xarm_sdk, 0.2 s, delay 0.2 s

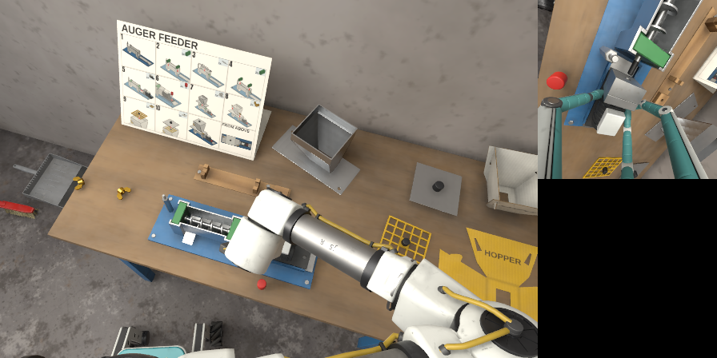R 361 -395 69, 37 -21 -91, 84 -34 42, 28, tips 0 -54 198, 3 2 200, -3 1 199. Base. Camera 72 -327 933, 46 -6 -89, -5 -100 4
arm.set_servo_cartesian([360.9, -395.0, 69.0, 155.2, 2.8, 66.9])
arm.set_gripper_position(135)
arm.move_thumb(0.0, -54.4, 198.4)
arm.move_index(3.3, 1.5, 199.7)
arm.move_middle(-2.7, 1.3, 199.4)
base.move(0.0, 0.0, 0.0)

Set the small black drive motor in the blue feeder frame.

arm.set_servo_cartesian([363.1, -395.0, 63.1, 161.4, 3.2, 67.3])
arm.set_gripper_position(330)
arm.move_thumb(0.0, -7.4, 188.5)
arm.move_index(-49.1, -28.6, 160.6)
arm.move_middle(48.6, -28.1, 161.3)
